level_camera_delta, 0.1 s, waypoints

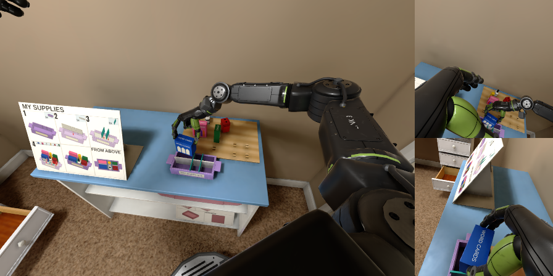R -83 481 427, -17 90 -39, -92 -1 38, 66, tips 15 6 124, 24 87 125, 6 87 125, -10 43 56, -22 42 51. L -252 32 263, 75 62 22, 36 -11 -93, 96, tips 15 12 123, 21 -106 124, 4 -106 125, -13 -107 122, -28 -104 102. Base. Head -25 48. Camera 1423, 0 75 67, 100 0 0

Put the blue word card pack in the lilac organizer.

R486508486500489500486t501519499i500490500m499490499r500500500l501499501 L500500499500500500500 B500500500
